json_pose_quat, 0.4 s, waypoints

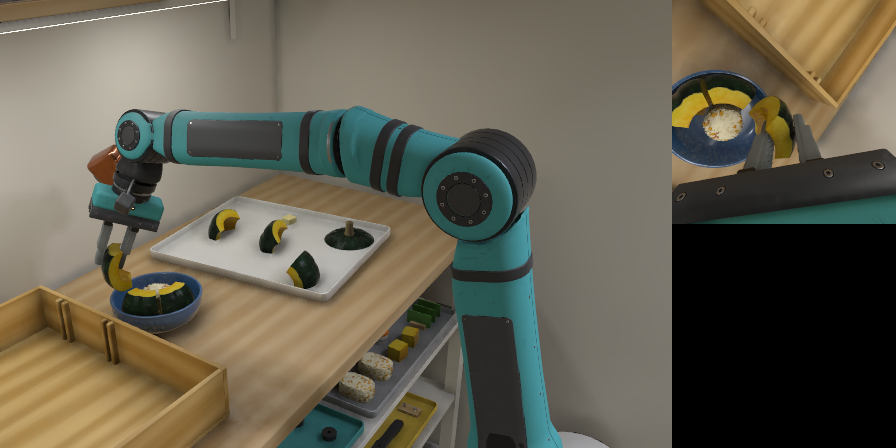R 741 247 132, 17 34 -92, 41 83 38, 25. Base. Camera -240 724 668, 63 -66 -42, -72 -69 1
{"arm": {"position": [0.741, 0.247, 0.132], "rotation": [0.045, 0.225, 0.954, 0.191], "gripper": 0.025}, "base": [0.000, 0.000, 0.000]}

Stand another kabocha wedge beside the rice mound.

{"arm": {"position": [0.735, 0.236, 0.084], "rotation": [0.045, 0.230, 0.952, 0.197], "gripper": 0.023}}
